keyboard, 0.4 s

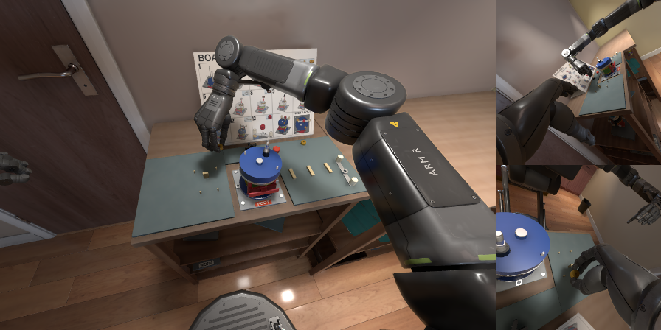R -69 352 379, -1 100 0, -52 0 -86, 13, tips 15 33 125, 24 62 125, 7 60 125, -10 41 59, -21 40 53. L -404 275 146, 40 87 31, -68 50 -53, 96, tips 15 12 123, 21 -106 124, 4 -106 125, -13 -107 122, -28 -104 102. Base. Head -13 40. Camera 460, 3 76 65, 100 -4 0

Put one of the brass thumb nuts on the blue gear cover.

R> d42 r32 s22 q28 x13
